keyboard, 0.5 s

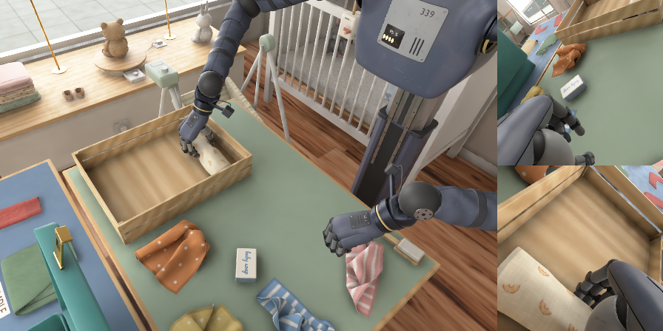R -127 766 793, 17 98 13, -76 21 -61, 43, tips 17 6 124, 21 64 126, 3 63 126, -13 61 122, -27 58 109. L 232 697 418, 0 100 0, 100 0 -5, 13, tips 15 -27 124, 15 -67 125, 6 -43 74, -10 -40 66, -21 -39 59. Base. Camera 1604, 2 72 69, 100 -3 0

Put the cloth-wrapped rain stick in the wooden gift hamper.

R> d3 f7 w2 i5 l6 x15 L> x1
